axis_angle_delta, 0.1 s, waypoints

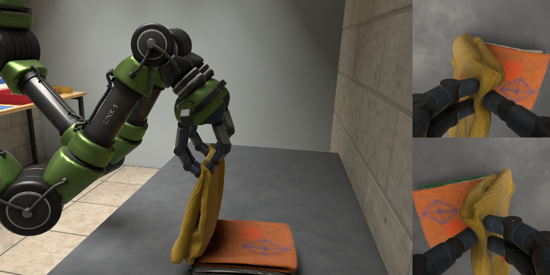R 639 -37 1044, 8 3 -100, -100 5 -7, 4, tips 0 -11 144, 12 10 146, -12 11 146. L 641 85 1044, 8 -3 -100, 100 6 7, 2, tips 0 9 144, 12 -10 145, -12 -10 145. Base. Camera 716 -652 1268, -11 96 -26, 99 12 1

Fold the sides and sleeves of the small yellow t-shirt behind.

right position: 2.2 0.1 -1.1; rotation: 0.04 1.00 0.00 3.1; gripper: 0.0; thumb: 0.0 0.8 -0.3; index: 0.0 -0.5 -0.2; middle: 0.0 -0.6 -0.3
left position: 2.3 0.1 -1.1; rotation: -0.13 0.99 0.00 3.1; gripper: 0.0; thumb: 0.0 -0.7 -0.3; index: 0.0 0.6 -0.2; middle: 0.0 0.6 -0.2
base: 0.0 -0.1 0.0
